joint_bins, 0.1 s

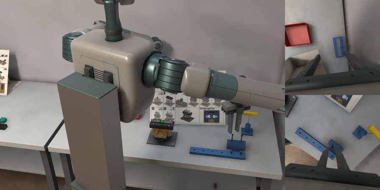R joints 64 57 -91 112 -113 74 5, 506 -324 967, 0 0 -100, 80 -60 0, 28. L joints 78 31 -104 69 87 -68 -28, 704 265 962, -1 0 -100, 92 39 -1, 100. Torso joints 929. Base. Camera -837 -801 2019, 68 52 -52, 59 -81 -4

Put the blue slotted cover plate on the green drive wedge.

128 128 128 128 128 128 128 55 124 125 129 122 127 131 125 200 128 128 128 128
